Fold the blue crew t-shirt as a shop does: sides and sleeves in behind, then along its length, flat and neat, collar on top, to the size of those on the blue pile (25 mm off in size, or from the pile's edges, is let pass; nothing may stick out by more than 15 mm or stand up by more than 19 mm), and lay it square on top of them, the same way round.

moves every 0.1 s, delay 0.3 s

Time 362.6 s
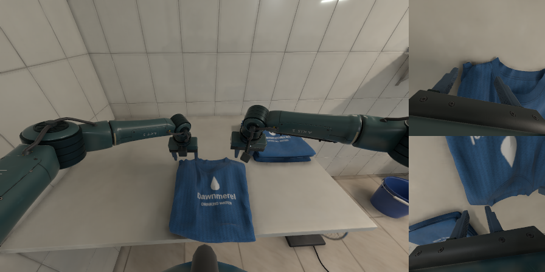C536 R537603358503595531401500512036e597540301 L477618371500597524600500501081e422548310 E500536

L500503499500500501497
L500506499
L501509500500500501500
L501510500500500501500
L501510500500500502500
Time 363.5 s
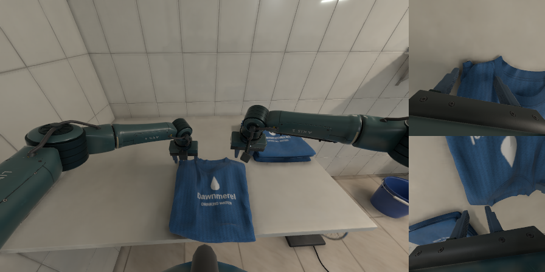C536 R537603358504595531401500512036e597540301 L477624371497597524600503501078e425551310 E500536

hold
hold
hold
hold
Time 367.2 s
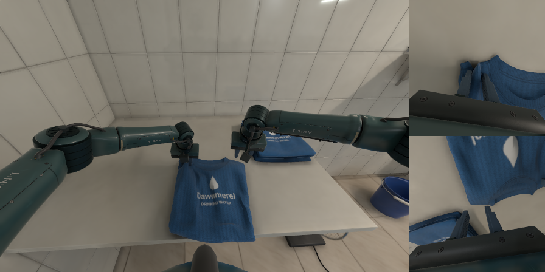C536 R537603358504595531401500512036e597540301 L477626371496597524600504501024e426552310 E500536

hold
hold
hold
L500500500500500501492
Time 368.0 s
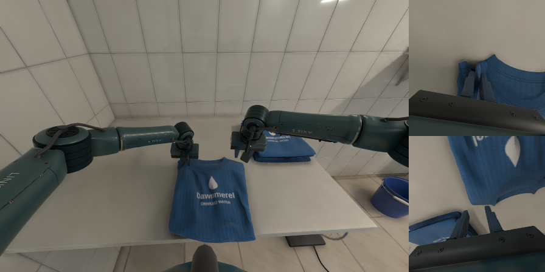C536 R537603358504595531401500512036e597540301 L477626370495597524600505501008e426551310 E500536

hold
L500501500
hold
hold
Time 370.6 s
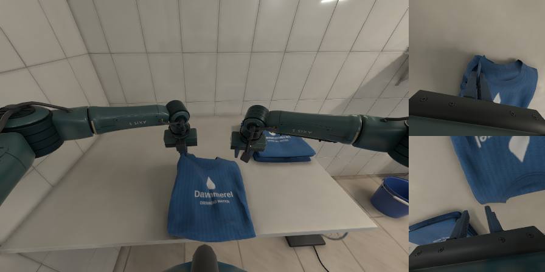C536 R537603358503595531401500512036e597540301 L477600359498597524599500511005e415538307 E500536

L498481482500495500500
L497482483501494500500
L496482483502492500500e491487494
L494482483502492499500e490486493
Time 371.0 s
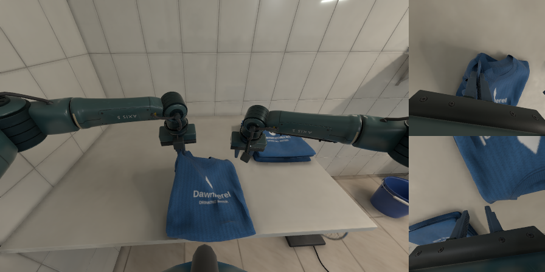C536 R537603358503595531401500512036e597540301 L476591351496597524598499518005e411533305 E500536

L493483483502492499500
L492485483503492500500
L490485483503492500500
L490486483502493500500
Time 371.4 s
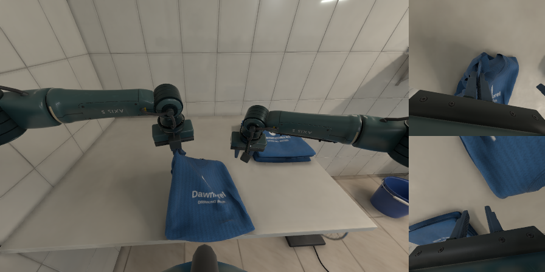C536 R537603358503595531401500512036e597540301 L474584344494596527596498529005e407528302 E500536

L489487484502493500500
L489488485502493500500
L489488485502493500500
L490490486501494500500
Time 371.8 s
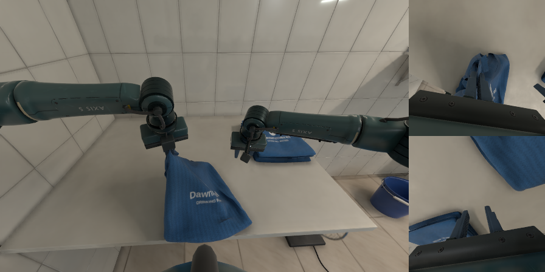C536 R537603358503595531401500512036e597540301 L469578336491595531592496539005e402524299 E500536

L490491487501495500500
L491492488501495499500
L492493490501496499500
L494494492501496500500
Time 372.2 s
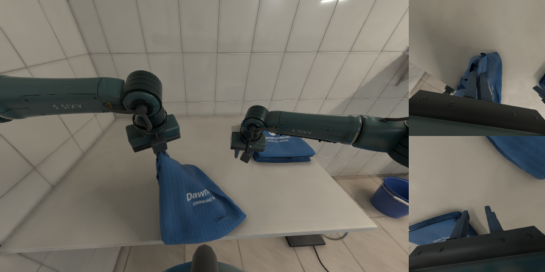C536 R537603358503595531401500512036e597540301 L465573330488594532588495547005e398522295 E500536

L495496493501497500500
L497498495501498500500
hold
hold
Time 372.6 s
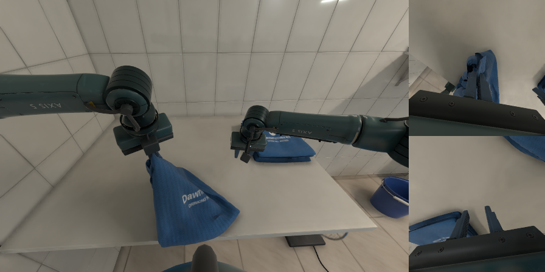C536 R537603358503595531401500512036e597540301 L462571326487593533586493551005e395521293 E500536

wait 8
R500500500500500500514 L500499500
R502500499 L502496500500501501500
R504499499 L506492501500502501500
R506497499 L509490501501503501500
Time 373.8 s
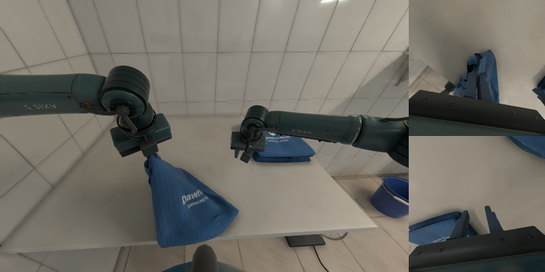C536 R537603358504595531401500512036e597540301 L462571325487593534585493552005e395521293 E500536

R506497499 L510489501501504502500
R507497499 L511487501501504502500
R508496499500499500500 L513486502501504502500
R509495498 L515485502501505503500
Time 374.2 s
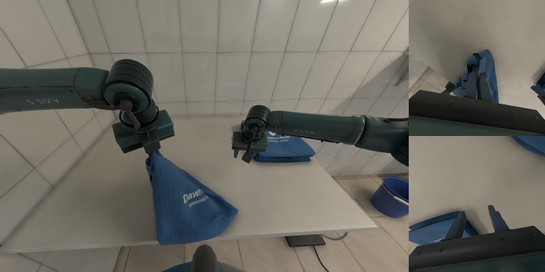C536 R539602357503595531401500512050e599540299 L464568326487593535587494549005e398518294 E500536

R510495498 L517484501502506503500e517486504
R511496498501500500500 L518484501502506503500
R511496498 L518484501501506503500
R511495498 L519485501501507503500
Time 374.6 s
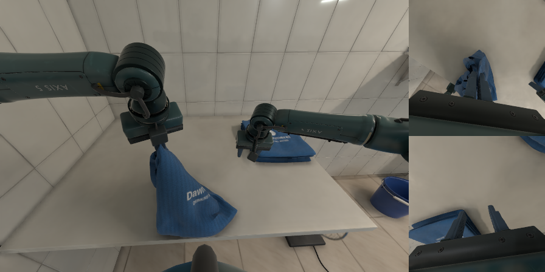C536 R543601356503595531401500511050e602539297 L470561326486592537591497542005e405513296 E500536

R511495498500499500500 L521485501502507503500
R512495498 L522485500502507503500
R512494498 L522486500501508504500
R511494498501500499500 L521487500501509504500
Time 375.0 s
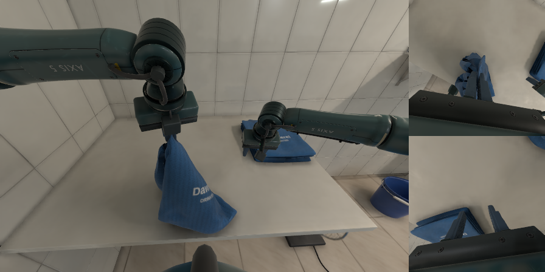C536 R548599356503595532401500511050e606539294 L479554327485590541595501533005e414508298 E500536

R511495498501499499500 L522488499501511504500
R511495498 L522489498500512505500
R511495498 L522490499499512505500
R511496498 L522490499499512505500
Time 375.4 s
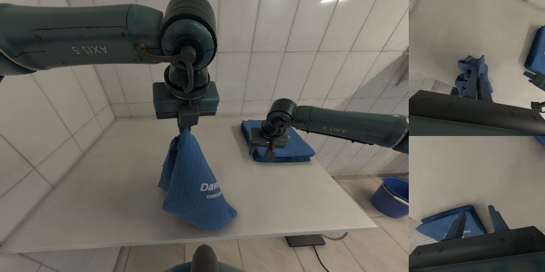C536 R553596355503594533400500509050e610538291 L488548327485588545598506521005e423505300 E500536

R510496498 L521491499500511505500
R509496498501499500500 L520493499500511504500
R508496498 L518494499500510504500e516494498
R508496499 L516494499500509503500e514489494
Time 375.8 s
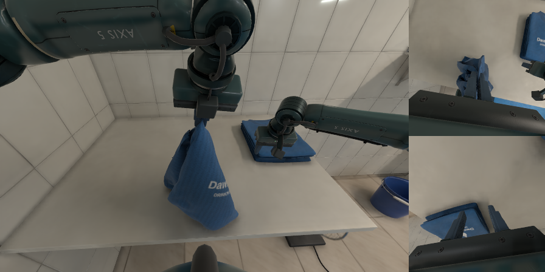C536 R558594354503594533400500509050e613537287 L498544326486588546599514503005e432502300 E500536

R507497499 L515495499499508503500e513487492
R505497499 L513496499499507503500e512491495
R504498499 L510497499500505502500e509496498
L506499499500503501500
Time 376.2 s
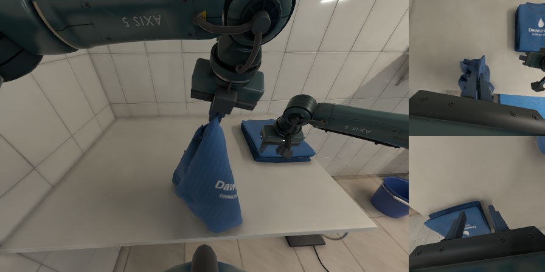C536 R561592353503594534400500508050e615537285 L506541326488587548597519489005e438498298 E500536

R501500500
hold
hold
hold
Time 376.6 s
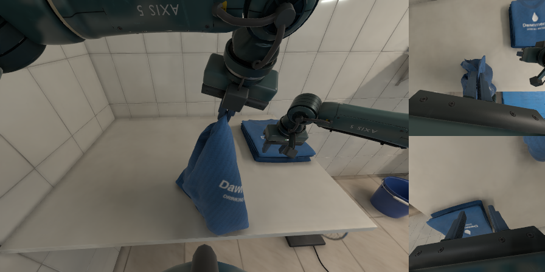C536 R563592353503594533400500508050e616537284 L509541326489587548596522483005e441497298 E500536

hold
hold
hold
hold
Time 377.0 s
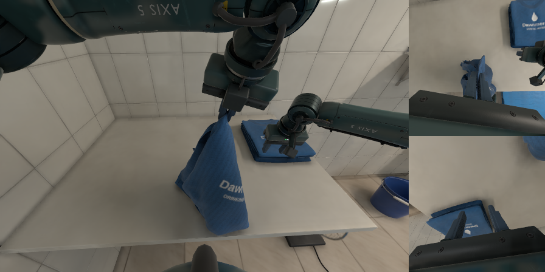C536 R563592353503594533400500508050e616537284 L509541326489587548596522483005e441497298 E500536

hold
hold
hold
hold
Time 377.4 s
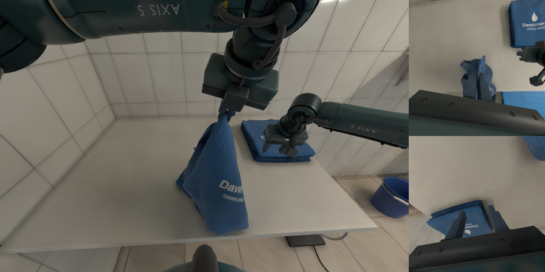C536 R563592353503594533400500508050e616537284 L509541326489587548596522483005e441497298 E500536

hold
hold
hold
hold
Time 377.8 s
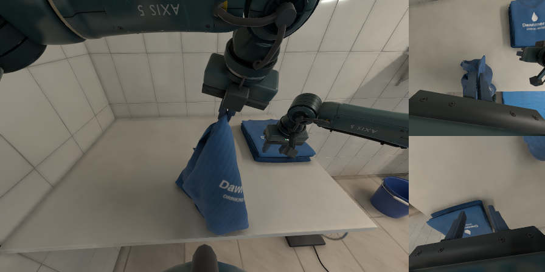C536 R563592353503594533400500508050e616537284 L509541326489587548596522483005e441497298 E500536

hold
L497503502
L493506504499499501500
L491508506498499501500
L490509506498499501500
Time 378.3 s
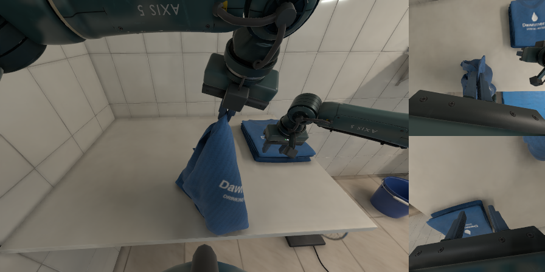C536 R563592353503594533400500508050e616537284 L509541326489587548596522483005e440498298 E500536

L489511507498499501500
L488512507498499501500
L487514508497499501500
L486515509497498502500
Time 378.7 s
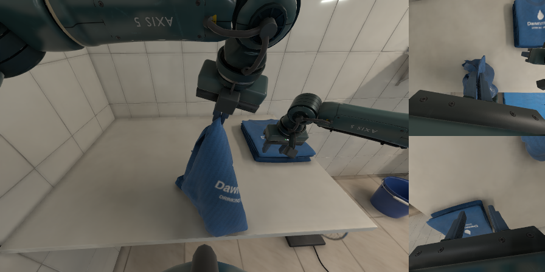C536 R563592353503594533400500508050e616537284 L505545328487588546596523484005e437500300 E500536

L485516509497498502500
L485517509497498502500
L485518510498498501500
L485520511498498501500
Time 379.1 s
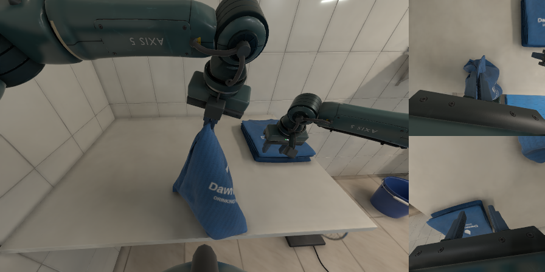C536 R563592353503594533400500508050e616537284 L499551332484590542596524486005e433504302 E500536

L485521511498498500500
L485521511498497498500
L485522511499496498500
L485524511499496498500
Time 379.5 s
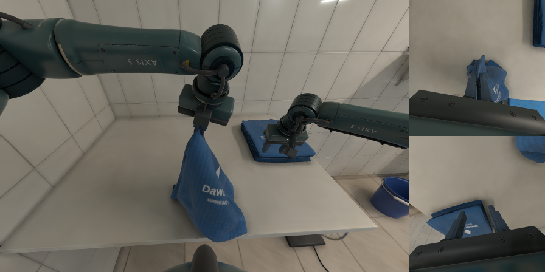C536 R563592353503594533400500508050e616537284 L493559337481591538596525488005e428509303 E500536

L485525512500496498500
L485525512500496497500
L486526511499496497500
L486526511499497498500
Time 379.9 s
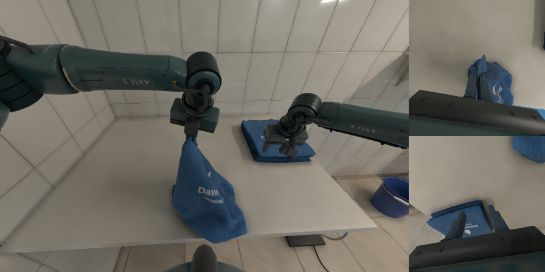C536 R563592353503594533400500508050e616537284 L486570342482592535597521493005e423515305 E500536

L486526512499497498500
L486526512499496497500
L485527511499496497500e491513500
L485526510499496498500e491511499
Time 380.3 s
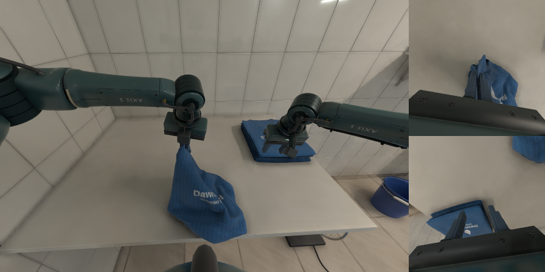C536 R563592353503594533400500508050e616537284 L479581347484593533598518498005e417522305 E500536

L486525510499496498500
L486525510499496497500
L486526509499495497500
L487525509500495497500
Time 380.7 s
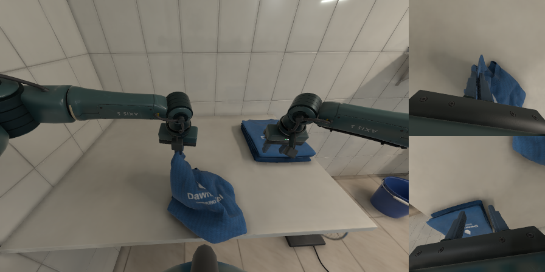C536 R563592353503594534400500508050e616537284 L473592352486594530599514504005e413528305 E500536

L487523508499496497500
L487523508499496497500
L488522508499496497500
L489521507499496497500
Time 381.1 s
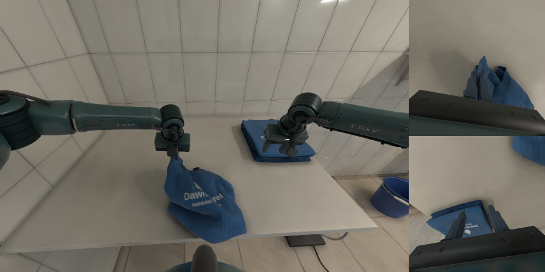C536 R563592353503594534400500508050e616537284 L467604356488595528599509511005e410534305 E500536

L490520506499497497500
L490519506499497497500
L490517506500496498500
L491516506500497498500
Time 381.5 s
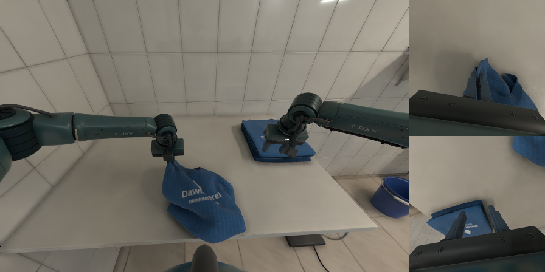C536 R563592353503594533400500508050e616537284 L462613359491596526599505516005e408540304 E500536

L492514505499497498500
L493513504499497498500
L494511503
L495509503500499499500
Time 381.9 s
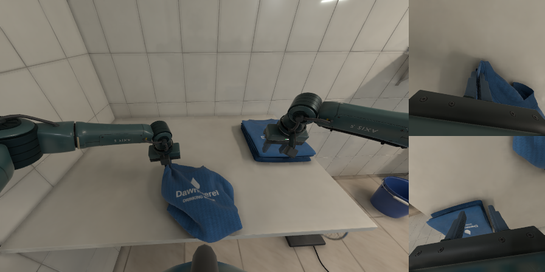C536 R563592353503594533400500508050e616537284 L458621362493597524598502520005e407544304 E500536

L497506502500499499500
hold
hold
hold
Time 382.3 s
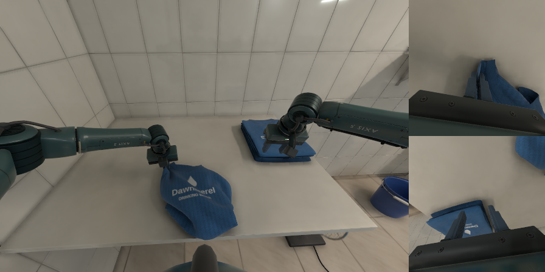C536 R563592353503594533400500508050e616537284 L455625363494597523597500523005e406547303 E500536

L500500500
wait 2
L500501500
L501502500
hold
L501502500500499500510
L500502500
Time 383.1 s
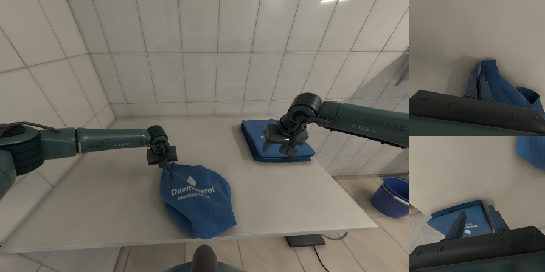C536 R563592353503594533400500508050e616537284 L455626363495597524597500523005e406547303 E500536

hold
hold
hold
hold
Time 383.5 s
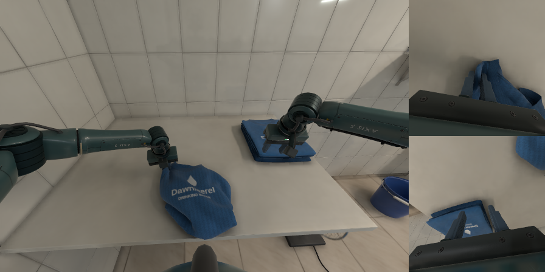C536 R563592353503594533400500508050e616537284 L456626363494597523597500524015e406547304 E500536

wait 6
L500499501
L500497501
L500495501500501500500
L500494502
L500495502
L500496501
hold
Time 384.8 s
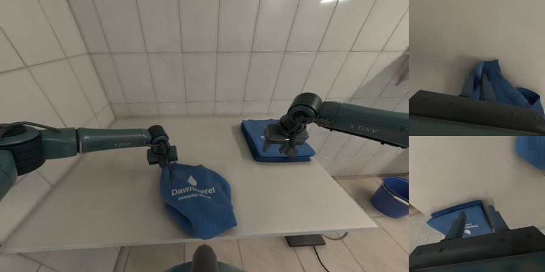C536 R563592353503594533400500508050e616537284 L456625363495597523597500523015e406546304 E500536

hold
hold
hold
hold
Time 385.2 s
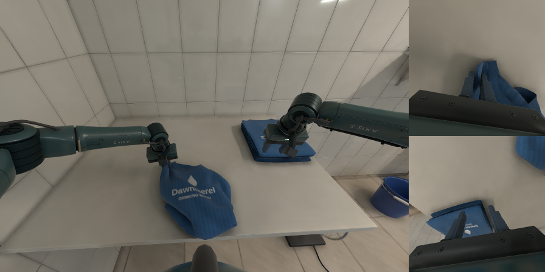C536 R563592353503594533400500508050e616537284 L456623364495597523597500523015e406546304 E500536

L500500500500500500512
hold
hold
hold
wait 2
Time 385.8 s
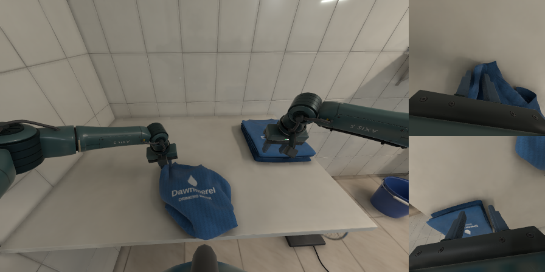C536 R563592353503594533400500508050e616537284 L455623364495597523597500523027e406546304 E500536

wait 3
L500498499
L500496498
L499495498
L499496498500500501500
hold
L500499500
